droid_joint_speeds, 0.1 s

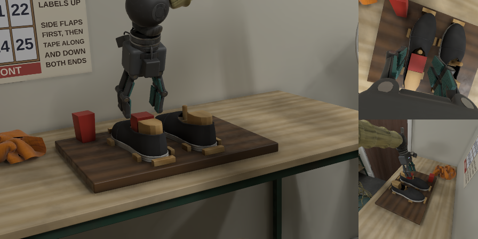R joints 116 11 66 104 -89 -70 -77, 706 133 131, 33 -7 -94, -22 -98 0, 63. Torso joints 561. Camera -215 736 392, 76 -59 -26, -62 -78 -5

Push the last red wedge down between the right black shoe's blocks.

[0.04, -0.17, 0.08, -0.56, 0.53, -0.31, 0.34, 0.44, -0.015]
